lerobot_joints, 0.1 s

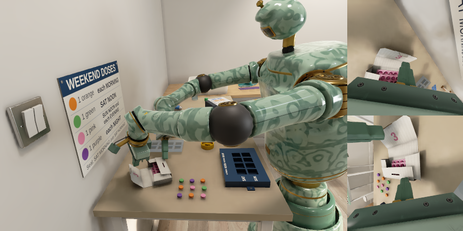R joints 94 9 -92 68 -91 63 8, 574 92 848, -2 59 -81, 42 -72 -55, 0. L joints 103 36 -100 74 118 -65 -94, 667 174 872, 27 -34 -90, 47 -77 43, 0. Torso joints 228. Base. Camera 434 831 1283, 12 -93 -34, -99 -10 -8
{"right_j1.pos": 93.6, "right_j2.pos": 9.0, "right_j3.pos": -92.3, "right_j4.pos": 67.7, "right_j5.pos": -90.6, "right_j6.pos": 63.0, "right_j7.pos": 7.7, "right_grip.pos": 0, "left_j1.pos": 103.4, "left_j2.pos": 35.6, "left_j3.pos": -99.7, "left_j4.pos": 74.4, "left_j5.pos": 117.7, "left_j6.pos": -65.5, "left_j7.pos": -93.8, "left_grip.pos": 0, "t1.pos": 228.3, "forward.pos": 0.0, "left.pos": 0.0, "turn_left.pos": 0.0}

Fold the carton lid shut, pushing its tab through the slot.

{"right_j1.pos": 93.4, "right_j2.pos": 8.7, "right_j3.pos": -92.6, "right_j4.pos": 67.2, "right_j5.pos": -90.7, "right_j6.pos": 63.1, "right_j7.pos": 7.6, "right_grip.pos": 0, "left_j1.pos": 99.4, "left_j2.pos": 27.1, "left_j3.pos": -95.2, "left_j4.pos": 54.1, "left_j5.pos": 125.7, "left_j6.pos": -70.5, "left_j7.pos": -102.6, "left_grip.pos": 0, "t1.pos": 227.9, "forward.pos": 0.0, "left.pos": 0.1, "turn_left.pos": 0.0}
